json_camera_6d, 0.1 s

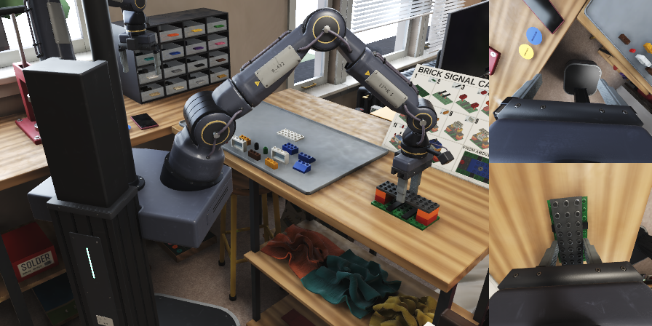R 431 81 1170, 3 88 48, -78 32 -54, 47. L -348 -315 1496, 2 88 48, 96 12 -27, 110. Base. Camera 700, -3 -88 -48
{"right": {"position": [0.431, 0.081, 1.170], "rotation": [0.622, 0.354, -0.698, -0.782, 0.319, -0.536], "gripper": 0.047}, "left": {"position": [-0.348, -0.315, 1.496], "rotation": [0.292, -0.463, 0.837, 0.956, 0.119, -0.267], "gripper": 0.110}, "base": [0.000, 0.000, 0.000]}

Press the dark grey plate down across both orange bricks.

{"right": {"position": [0.431, 0.082, 1.171], "rotation": [0.622, 0.359, -0.695, -0.782, 0.315, -0.538], "gripper": 0.061}, "left": {"position": [-0.348, -0.315, 1.497], "rotation": [0.292, -0.464, 0.836, 0.956, 0.118, -0.268], "gripper": 0.110}, "base": [0.000, 0.000, 0.000]}
